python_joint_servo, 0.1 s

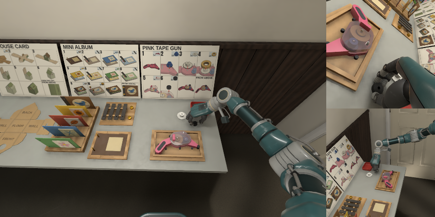R joints 42 38 -50 67 90 -69 -76, 554 -172 15, 0 0 -100, 9 100 0, 18, tips 15 31 124, 24 63 125, 5 64 125, -10 43 56, -22 42 51. Torso joints 751. Base. Head 0 52. Camera 129 -4 685, 61 0 -79, 0 -100 0
arm.servo_j([0.726, 0.661, -0.864, 1.178, 1.578, -1.197, -1.320])
arm.gripper.move(0.018)
arm.move_thumb(0.015, 0.031, 0.124)
arm.move_index(0.024, 0.063, 0.125)
arm.move_middle(0.005, 0.064, 0.125)
arm.move_ring(-0.010, 0.043, 0.056)
arm.move_little(-0.022, 0.042, 0.051)
torso.move(0.751)
base.move(0.000, 0.000, 0.000)
head.move(0.000, 0.906)

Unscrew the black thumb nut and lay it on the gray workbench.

arm.gripper.move(0.005)
arm.move_thumb(0.015, 0.030, 0.124)
arm.move_index(0.024, 0.064, 0.125)
arm.move_middle(0.005, 0.065, 0.125)
arm.move_ring(-0.011, 0.042, 0.056)
arm.move_little(-0.021, 0.041, 0.052)
